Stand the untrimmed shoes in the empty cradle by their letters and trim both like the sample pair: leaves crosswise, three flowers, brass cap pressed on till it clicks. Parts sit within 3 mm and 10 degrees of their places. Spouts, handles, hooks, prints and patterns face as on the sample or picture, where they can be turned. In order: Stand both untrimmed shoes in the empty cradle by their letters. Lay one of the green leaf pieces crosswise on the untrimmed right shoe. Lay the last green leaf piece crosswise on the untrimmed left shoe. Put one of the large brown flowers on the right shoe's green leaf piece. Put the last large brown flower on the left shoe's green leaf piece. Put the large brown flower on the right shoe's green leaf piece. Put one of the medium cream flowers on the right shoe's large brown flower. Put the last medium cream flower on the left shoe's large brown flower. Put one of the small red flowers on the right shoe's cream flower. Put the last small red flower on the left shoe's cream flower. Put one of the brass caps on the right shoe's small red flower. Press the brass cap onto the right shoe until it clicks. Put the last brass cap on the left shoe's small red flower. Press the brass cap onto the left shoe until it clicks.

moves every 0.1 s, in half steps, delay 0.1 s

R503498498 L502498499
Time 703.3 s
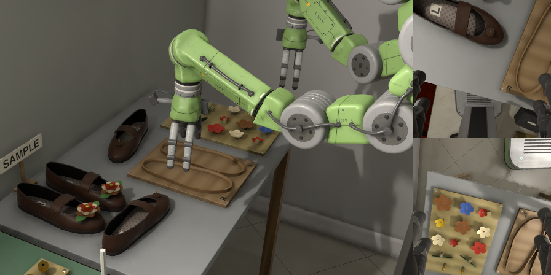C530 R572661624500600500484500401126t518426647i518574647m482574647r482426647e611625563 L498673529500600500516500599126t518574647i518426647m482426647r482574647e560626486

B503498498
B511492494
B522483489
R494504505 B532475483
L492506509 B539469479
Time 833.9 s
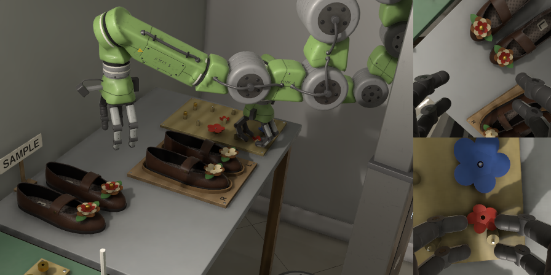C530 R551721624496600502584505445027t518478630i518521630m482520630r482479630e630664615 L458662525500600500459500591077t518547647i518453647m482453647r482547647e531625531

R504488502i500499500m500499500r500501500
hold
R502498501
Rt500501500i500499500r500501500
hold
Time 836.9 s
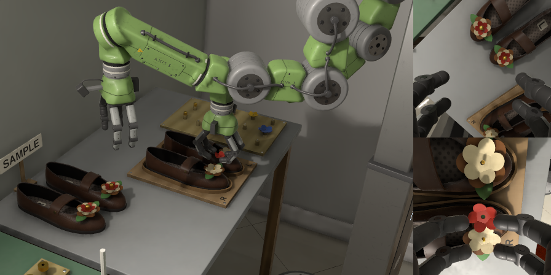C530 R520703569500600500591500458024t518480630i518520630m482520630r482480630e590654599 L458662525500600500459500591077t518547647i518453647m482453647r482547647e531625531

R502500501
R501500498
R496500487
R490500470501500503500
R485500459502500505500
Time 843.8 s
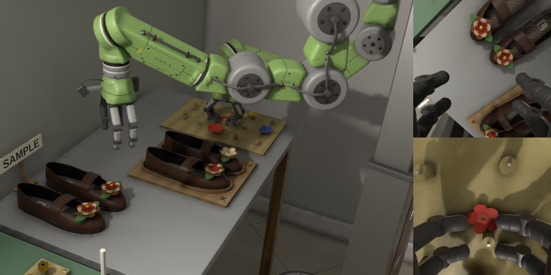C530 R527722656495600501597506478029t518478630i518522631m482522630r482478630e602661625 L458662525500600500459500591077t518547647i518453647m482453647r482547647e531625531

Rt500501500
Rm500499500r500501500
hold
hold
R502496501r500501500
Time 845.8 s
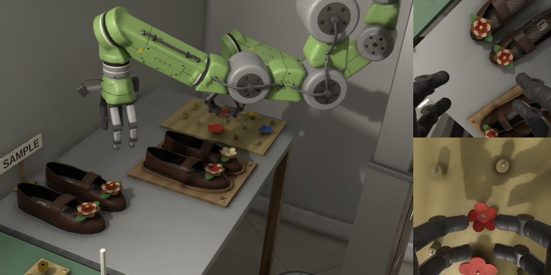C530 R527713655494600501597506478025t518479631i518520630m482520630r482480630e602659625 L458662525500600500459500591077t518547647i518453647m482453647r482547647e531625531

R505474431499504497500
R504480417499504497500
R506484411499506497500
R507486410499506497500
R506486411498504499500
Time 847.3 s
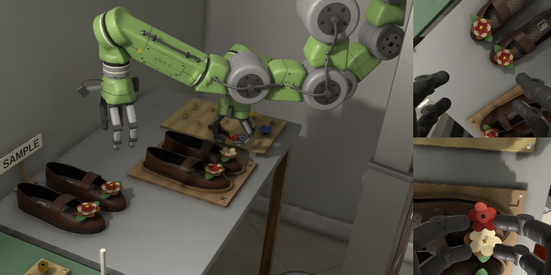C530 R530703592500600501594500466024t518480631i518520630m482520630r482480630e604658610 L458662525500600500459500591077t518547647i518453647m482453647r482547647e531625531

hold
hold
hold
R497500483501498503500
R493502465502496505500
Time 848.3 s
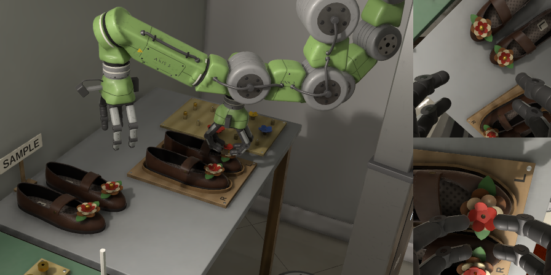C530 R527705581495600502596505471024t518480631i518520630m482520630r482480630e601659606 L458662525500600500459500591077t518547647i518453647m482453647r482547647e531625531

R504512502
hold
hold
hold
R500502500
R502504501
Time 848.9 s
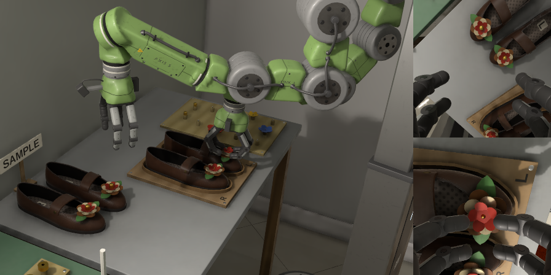C530 R527707581495600502596505471024t518480631i518520630m482520630r482480630e601659606 L458662525500600500459500591077t518547647i518453647m482453647r482547647e531625531

Rt500499500i500501501r500499501
Ri500502501m500502501r500498501
Rt500498500m500503501
Ri500502500r500498500
hold
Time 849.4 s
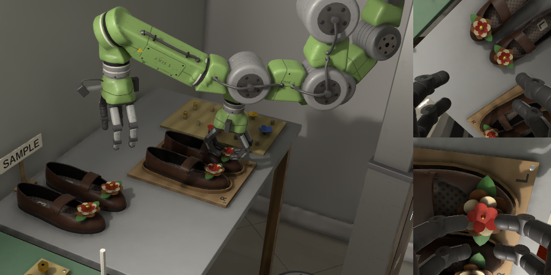C530 R527708581495600502596505471026t518479631i518521631m482521631r482479631e602660606 L458662525500600500459500591077t518547647i518453647m482453647r482547647e531625531

Rt500498500i500502500m500502500r500498500
Rt500496500i500504500m500504500r500496500
hold
hold
hold
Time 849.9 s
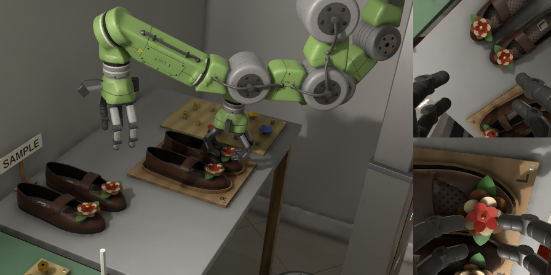C530 R527708581495600502596505471034t518475631i518525631m482525631r482475631e602660606 L458662525500600500459500591077t518547647i518453647m482453647r482547647e531625531

hold
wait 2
R502484501
R501472503
R495478515
R488492532
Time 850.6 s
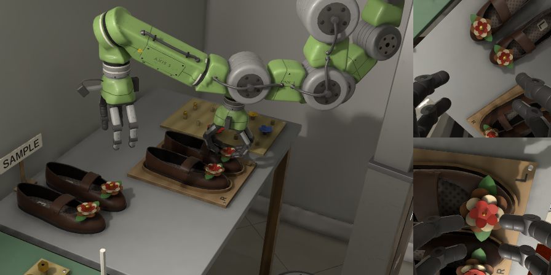C530 R527705581495600502596505471036t518474631i518526631m482526631r482474631e601659606 L458662525500600500459500591077t518547647i518453647m482453647r482547647e531625531

R478498554498502499500
R470496574498504499500
R463494587501506498500
R462496590501506498500
R462496590500504500500
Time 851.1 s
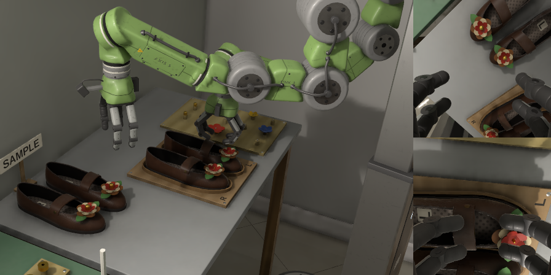C530 R519703598496600501595504468036t518474631i518526631m482526631r482474631e596657610 L458662525500600500459500591077t518547647i518453647m482453647r482547647e531625531

R462498590500504500500t500505500i500497500m500497500r500503500
R462504590501506498500t500507500i500495500m500495500r500505500
R462508590501506498500i500495500m500495500r500505500
R462514590500504500500i500495500m500495500r500505500
R462520589500504500500i500496500m500496500r500504500
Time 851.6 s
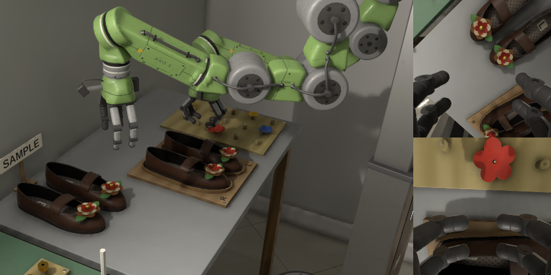C530 R508704622499600501593502464026t518480631i518522631m482522631r482478631e585653618 L458662525500600500459500591077t518547647i518453647m482453647r482547647e531625531

R462524589500506500500t500501500
R463522587500506500500t500499499i500497498m500497498r500503498
R466522581t500499500i500499500m500499500r500501500
R468520573502504501500t500500499i500498499m500497499r500502499
R477514555t500503499i500495498m500495498r500505498
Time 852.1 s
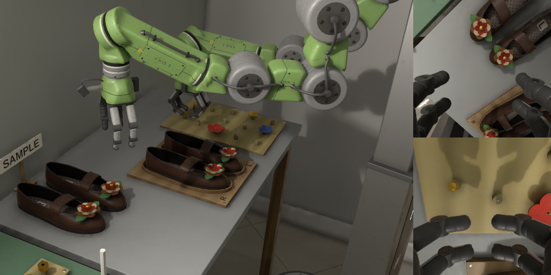C530 R497711646500600500592500460021t518481630i518518630m482518630r482483630e573646628 L458662525500600500459500591077t518547647i518453647m482453647r482547647e531625531

R487508536501502503500t500501500i500501500m500501500r500499500
R496504518m500502501r500498501
hold
hold
hold
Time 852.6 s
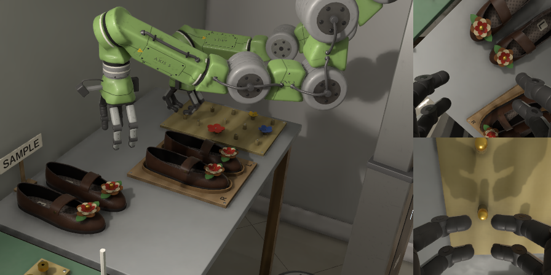C530 R493713656500600500591500458020t518482630i518518630m482517630r482483630e567641633 L458662525500600500459500591077t518547647i518453647m482453647r482547647e531625531

R501510498500500500500
R502522496t500503500i500498500m500497500r500503500
R504524497t500505500i500496500m500495500r500505500
R503520499
R504512500t500504500i500496500m500495500r500505500
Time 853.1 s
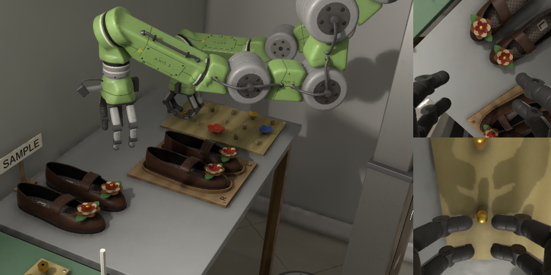C530 R493717655500600500591500458017t518484630i518517630m482516631r482484631e566641633 L458662525500600500459500591077t518547647i518453647m482453647r482547647e531625531

Rt500503500i500496500
Rt500499500i500498500m500498499r500502499
Rt500501498i500495497m500495497r500505497
Rt500503497i500494496m500494496r500506496
R502496501
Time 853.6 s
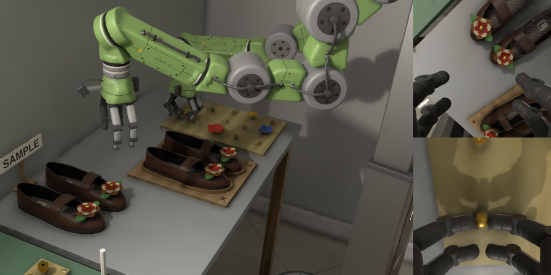C530 R493719655500600500591500458011t518487630i518513630m482511630r482489630e566641633 L458662525500600500459500591077t518547647i518453647m482453647r482547647e531625531

R502488501t500505498i500494498m500496498r500504498
R502480501m500497499r500503499
R503474499m500496499r500503499
R504474500i500493497r500504499
R504482500t500504499i500493498m500497500r500503500
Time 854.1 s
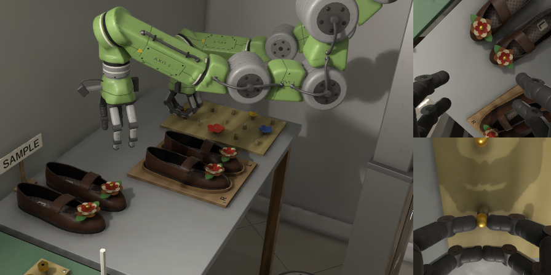C530 R493716655500600500591500458008t518488630i518512630m482506628r482493627e567641633 L458662525500600500459500591077t518547647i518453647m482453647r482547647e531625531

Rt500503500i500496499m500499501r500501501
Rt500502500i500497500m500501501r500499501
R502498501i500497499
R503496499t500502499i500498499m500501500
R504484491t500501499m500501500r500499500
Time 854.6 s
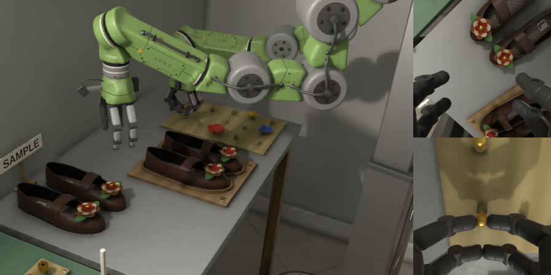C530 R493714655500600500591500458009t518488631i518512631m482507629r482493629e567641633 L458662525500600500459500591077t518547647i518453647m482453647r482547647e531625531

R510472476
R515472447i500498499m500501501r500499501
R521476419r500499501
R524478402
R524478398t500501500m500501500
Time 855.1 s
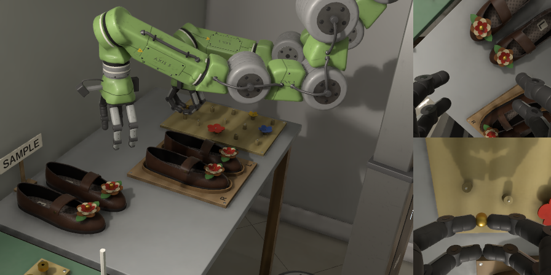C530 R495709647499600500591501458009t518487631i518513631m482508630r482492630e572645627 L458662525500600500459500591077t518547647i518453647m482453647r482547647e531625531

R524482398r500499500
R524486398i500499499
R525492396
R525496396
R525498396t500501499i500498499
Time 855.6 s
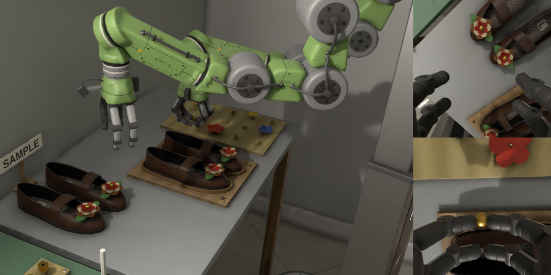C530 R502704615499600501591501458010t518487631i518513631m482509630r482491630e579650615 L458662525500600500459500591077t518547647i518453647m482453647r482547647e531625531

R524500398m500499500r500501500
R524500398t500502499i500497499
R525500396t500502499
R525500396m500499499r500501499
R524500398
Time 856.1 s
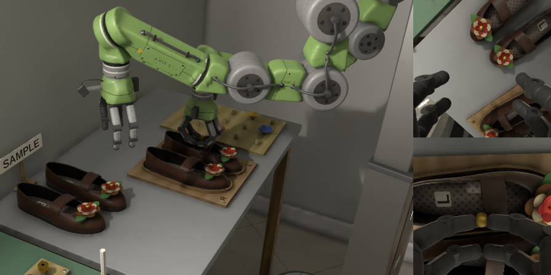C530 R508704587500600501591501458009t518487631i518513631m482508630r482491630e583652605 L458662525500600500459500591077t518547647i518453647m482453647r482547647e531625531

R524500402t500501499i500498499
R522498411m500501500
R519500431r500499501
R512498454
R506498479t500502499m500499500r500500501
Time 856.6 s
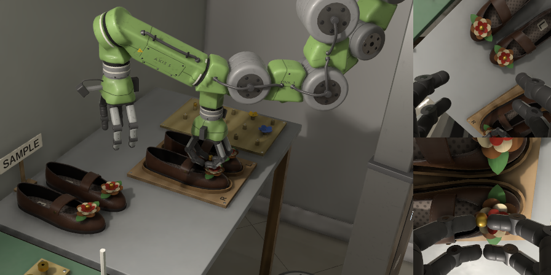C530 R513704562500600500591500458010t518487631i518513631m482508629r482492629e583650595 L458662525500600500459500591077t518547647i518453647m482453647r482547647e531625531

R503498495i500497498r500501499
Rr500501499
hold
Ri500498499
Rm500501500
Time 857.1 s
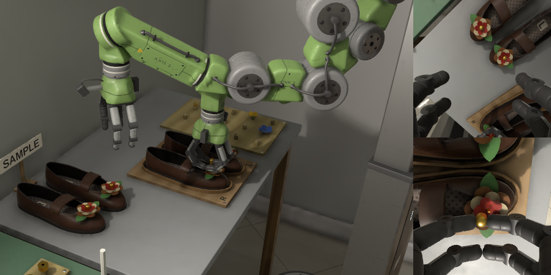C530 R514705559500600500591500458009t518487631i518512630m482508629r482492629e583650593 L458662525500600500459500591077t518547647i518453647m482453647r482547647e531625531

R507500499
R515506496
R517510497
R509512500i500497499m500499500
R504514502
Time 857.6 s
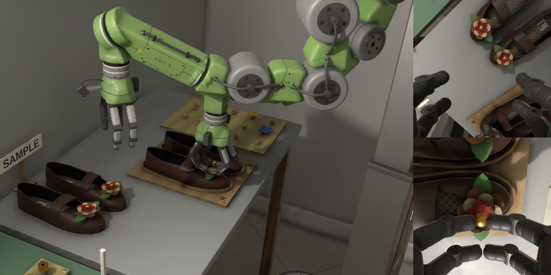C530 R516706558500600500591500458009t518487631i518512630m482508629r482492629e584651594 L458662525500600500459500591077t518547647i518453647m482453647r482547647e531625531

R502512501
R504508500
Rt500501500i500498500m500501501r500499501
R502500501
Ri500498499
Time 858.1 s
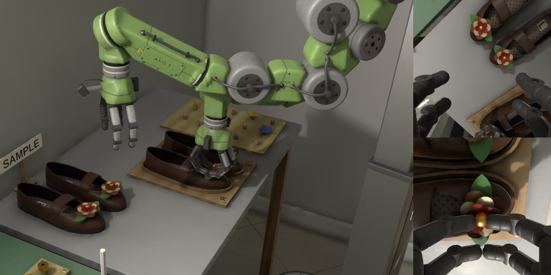C530 R516709558500600500591500458009t518487631i518512631m482508630r482492630e585652594 L458662525500600500459500591077t518547647i518453647m482453647r482547647e531625531

hold
Ri500499499
Rt500501500i500499500
Rt500499500i500501500
Rt500498500i500501500m500502500r500498500
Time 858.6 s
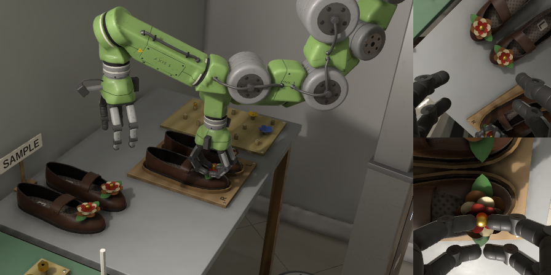C530 R516709558500600500591500458010t518487631i518513631m482508630r482491630e585652594 L458662525500600500459500591077t518547647i518453647m482453647r482547647e531625531

Rt500497500i500502500m500503500r500497500
Rt500497500i500503500m500503500r500497500
Rt500495500i500505501m500504500r500496500
Rt500495500i500506501
hold
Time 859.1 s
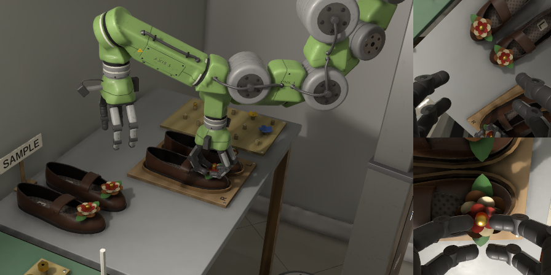C530 R516709558500600500591500458017t518483631i518516630m482512630r482487630e585652594 L458662525500600500459500591077t518547647i518453647m482453647r482547647e531625531

Rt500497500i500504500
R504498502
R504490502i500502501
R504482502t500500501
R504480502t500502500i500499500m500502500r500498500
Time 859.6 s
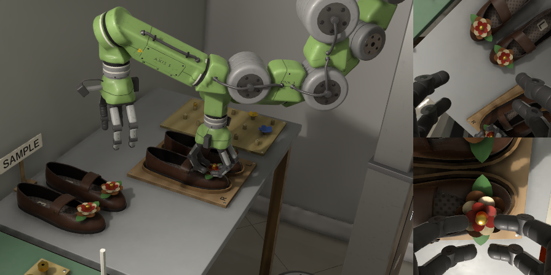C530 R516708558500600500591500458025t518479630i518520631m482514630r482486630e585652594 L458662525500600500459500591077t518547647i518453647m482453647r482547647e531625531

R504482502t500503500i500497499m500503500
Rr500498500
R502496501t500502500
Rr500499500
Rt500501500i500499500
Rt500503500i500498500m500498500r500502500
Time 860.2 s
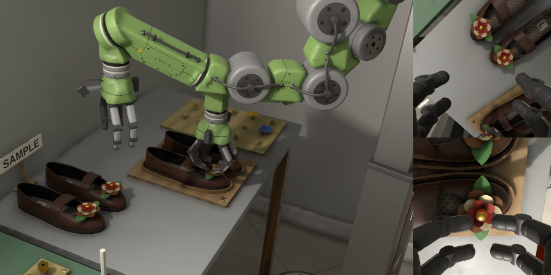C530 R516705559500600500591500458019t518483631i518518630m482516630r482484630e585651594 L458662525500600500459500591077t518547647i518453647m482453647r482547647e531625531

Rt500505500i500495500m500495500r500505500
hold
Rt500504500i500495500m500495500r500505500
Rt500503500i500495500m500495500r500505500
Rt500503500i500495500m500495500r500505500
Rt500503500i500495500m500495500r500505500
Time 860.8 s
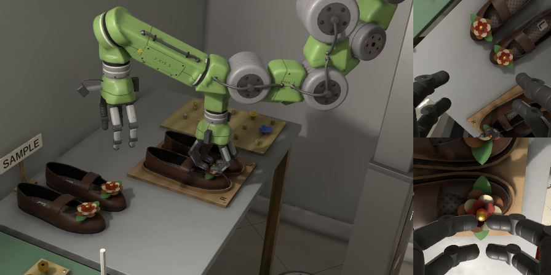C530 R516705559500600500591500458007t518489631i518512630m482511630r482490630e585651594 L458662525500600500459500591077t518547647i518453647m482453647r482547647e531625531

Rt500504500i500495500m500495500r500505500
Rt500504500i500495500
Rt500504500
Rt500501499i500497499m500496498r500504498
R502500501t500502498i500496497m500495497r500505497
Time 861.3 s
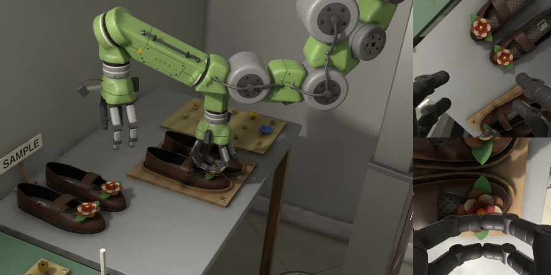C530 R516705559500600500591500458000t518493631i518506631m482507632r482494632e585651594 L458662525500600500459500591077t518547647i518453647m482453647r482547647e531625531

Ri500496497
R504504502i500496498
R504510502
R504512502m500495498r500505498
R504514502t500503499i500495498m500494497r500506497
R505518503t500505498i500492496m500491495r500509495
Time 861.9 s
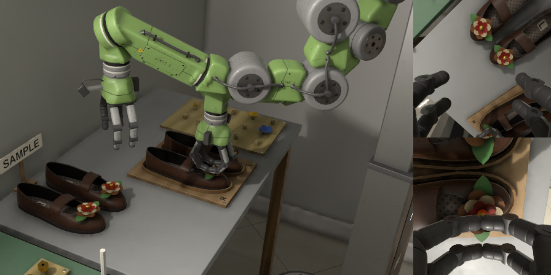C530 R516706559500600500591500458000t518493630i518505630m482506631r482494631e585651594 L458662525500600500459500591077t518547647i518453647m482453647r482547647e531625531

R505522503m500490494r500510494
Rt500505498
hold
hold
R505508503
R506496501
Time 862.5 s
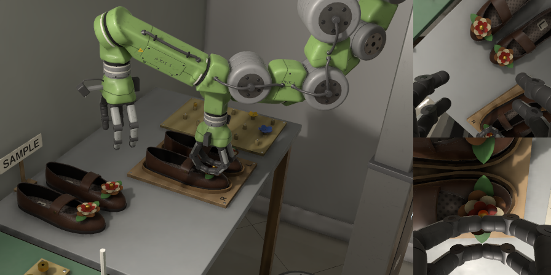C530 R515706559499600500591501458000t518494628i518506628m482506631r482494631e584651594 L459662525500600500459500591077t518547647i518453647m482453647r482547647e531625531

R504486500t500501500i500497499m500496496r500504496
R503478504t500493501i500506500m500505498r500495498
R503480517t500489502i500513501m500512500r500488500
R500490536t500489502m500512501r500488501
R496496561t500493500
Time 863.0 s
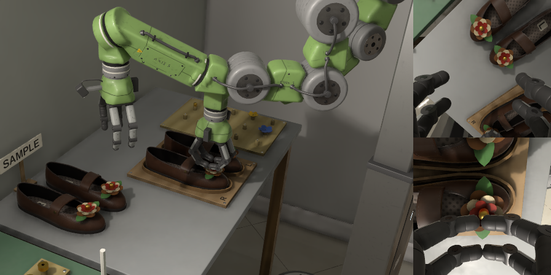C530 R515703560500600500591500458006t518488630i518509629m482509629r482491629e585651595 L458662525500600500459500591077t518547647i518453647m482453647r482547647e531625531

R493498581
R489500593
R488500599i500501500
R490498600
R491498598
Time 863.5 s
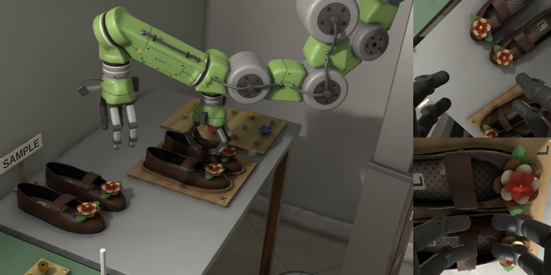C530 R513703582500600499591500458021t518481630i518518631m482518631r482482631e586653604 L458662525500600500459500591077t518547647i518453647m482453647r482547647e531625531

R491498598
R491498598
R488498599
R488502599t500501500
R490506600
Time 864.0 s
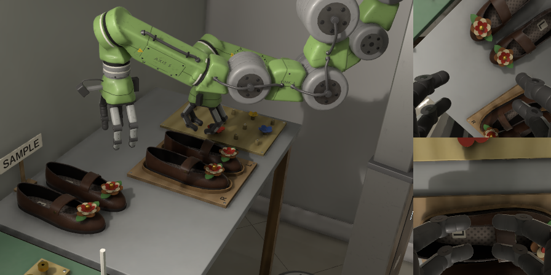C530 R509703609500600499591500458022t518481630i518518631m482518631r482482631e586653613 L458662525500600500459500591077t518547647i518453647m482453647r482547647e531625531

R491510598
R489514597
R491516598
R492516597
R490518596
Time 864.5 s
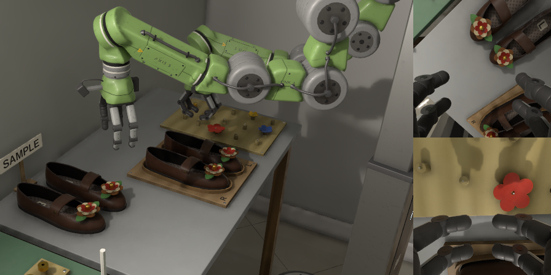C530 R506706637500600499591500458021t518482630i518519631m482518631r482482631e582651623 L458662525500600500459500591077t518547647i518453647m482453647r482547647e531625531

R489518597
R490518596
R492516592
R492514583
R496510563
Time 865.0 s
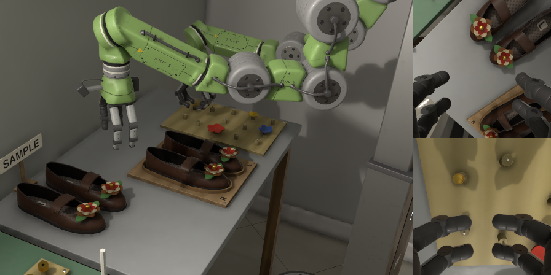C530 R503712663500600499591499458021t518482630i518519631m482518631r482482631e575646635 L458662525500600500459500591077t518547647i518453647m482453647r482547647e531625531

R497506541
R500502518
R502498505
hold
hold
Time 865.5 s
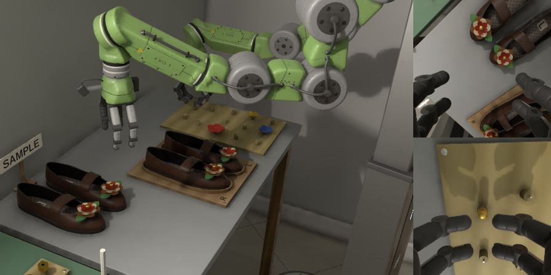C530 R501713673500600500591500458021t518482630i518519631m482518631r482482631e571642641 L458662525500600500459500591077t518547647i518453647m482453647r482547647e531625531

R503510499
R504522500t500502500i500497500m500497500r500503500
R504524500t500505500i500495500m500494500r500506500
R503520499i500495500
R503512499i500495500m500495500r500505500
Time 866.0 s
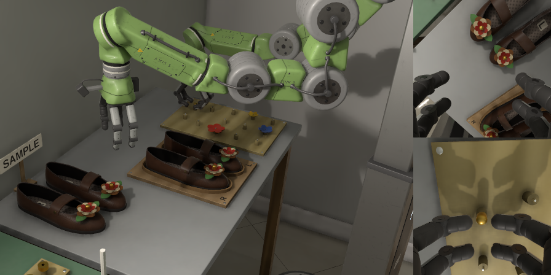C530 R501717673500600500591500458017t518484630i518517631m482516631r482484631e571642641 L458662525500600500459500591077t518547647i518453647m482453647r482547647e531625531

Rt500503501i500496500
Rt500499500i500498499m500497499r500503499
Rt500501498i500495497m500495497r500505497
Rt500503497i500493496m500494496r500506496
R502496501
